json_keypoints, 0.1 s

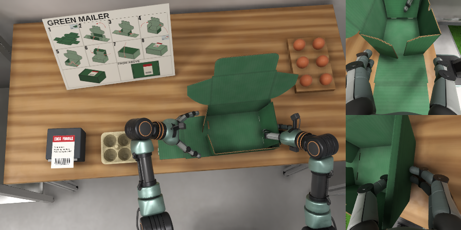R 589 -121 42, 45 38 -80, 17 -92 -35, 27, tips 0 -23 144, 12 21 145, -12 21 145. L 593 155 72, 1 -79 -61, -100 1 -3, 126, tips 0 76 146, 12 -74 147, -12 -74 147. Base. Camera 296 260 1322, 29 -3 -96, -9 -100 0
{"right": {"points": [534.8, -167.4, 138.9, 585.2, -99.7, 50.4, 593.0, -142.8, 34.2], "thumb": [0.0, -22.8, 144.0], "index": [11.5, 20.7, 145.2], "middle": [-11.5, 21.1, 145.4]}, "left": {"points": [592.1, 249.7, 145.0, 520.0, 155.9, 69.2, 666.0, 153.8, 73.8], "thumb": [0.0, 75.5, 145.5], "index": [11.5, -73.8, 146.6], "middle": [-11.5, -73.8, 146.5]}, "base": [0.0, 0.0, 0.000]}

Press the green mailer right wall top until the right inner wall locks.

{"right": {"points": [534.8, -167.7, 138.9, 586.7, -108.6, 47.3, 591.4, -134.3, 37.6], "thumb": [0.0, -17.0, 143.2], "index": [11.5, 16.0, 144.2], "middle": [-11.5, 15.3, 144.1]}, "left": {"points": [598.9, 228.8, 113.2, 527.3, 138.8, 32.6, 673.3, 137.7, 36.4], "thumb": [0.0, 75.1, 145.4], "index": [11.5, -73.9, 146.6], "middle": [-11.5, -74.1, 146.4]}}
